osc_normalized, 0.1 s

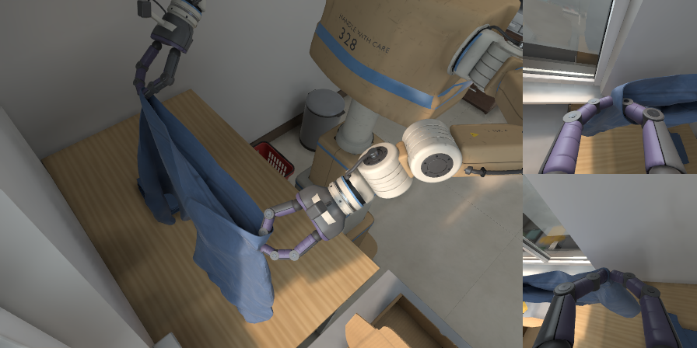R 653 -98 688, 77 24 -59, 12 -97 -23, 0, tips 0 -9 143, 0 7 143. L 636 251 578, 79 -25 -56, -7 -95 32, 0, tips 0 11 145, 0 -2 142. Base. Camera 833 445 1157, -40 -44 -80, -78 63 4

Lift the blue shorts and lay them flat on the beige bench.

[0.042, -0.005, 0.004, -0.015, -0.023, -0.011, 1.00, 0.000, 0.000, 0.000, 0.000, 0.000, 0.000, 0.052, 0.016, 0.065, 0.040, -0.031, 0.009, 1.00, 0.000, 0.000, 0.000, 0.000, 0.000, 0.000, 0.000, 0.000, 0.000]
